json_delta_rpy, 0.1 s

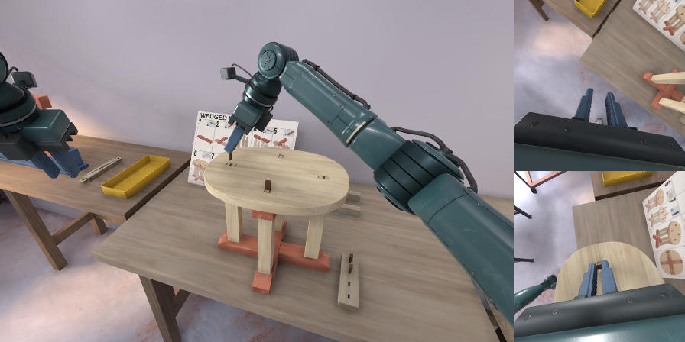R 643 -75 335, 22 44 -87, 89 -47 -1, 10. L 575 244 349, 35 -3 -94, -13 -99 -2, 24. Base. Camera 117 -19 580, 84 -19 -51, -22 -98 0

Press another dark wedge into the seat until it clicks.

{"right": {"grip": 0.00}}
